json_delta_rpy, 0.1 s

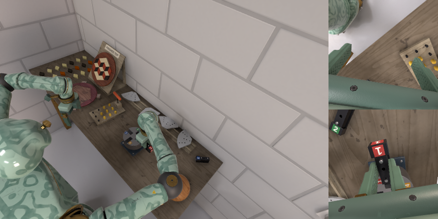R 544 -123 133, 0 0 -100, -100 8 0, 20. L 403 261 192, -1 1 -100, 86 51 0, 110. Base. Camera 142 -427 992, 57 33 -75, 59 -80 10

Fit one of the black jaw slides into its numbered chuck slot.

{"right": {"position": {"x": 0.4, "y": 0.5, "z": -7.2}, "grip": 0.00}}
